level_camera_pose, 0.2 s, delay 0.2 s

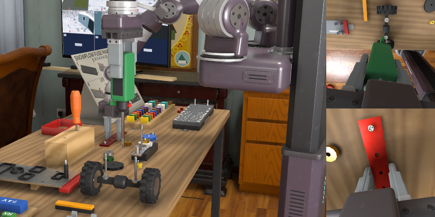R -162 449 1545, -1 100 0, -96 -1 27, 31. L -86 146 1021, 0 100 0, 44 0 90, 46. Base. Camera 461, 0 22 98, 100 -2 0
R459612636499600500404499527031 L478537505500600500544500590046 B500500500

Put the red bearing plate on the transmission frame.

R459611636499600500404499527021 L478536505500600500544500590036
